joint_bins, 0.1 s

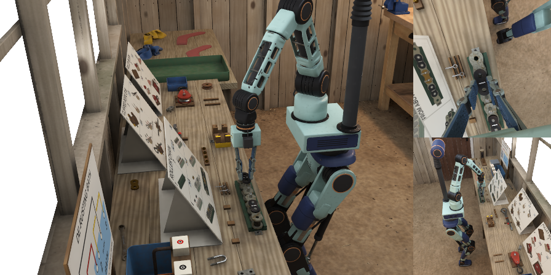R joints -50 24 -10 120 8 36 123, 339 271 88, 0 1 -100, -100 -2 0, 24. Torso joints 377. Base. Camera 599 1734 1007, -8 -88 -46, -99 10 -3

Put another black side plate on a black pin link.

128 130 128 129 129 126 128 27 128 128 128 128
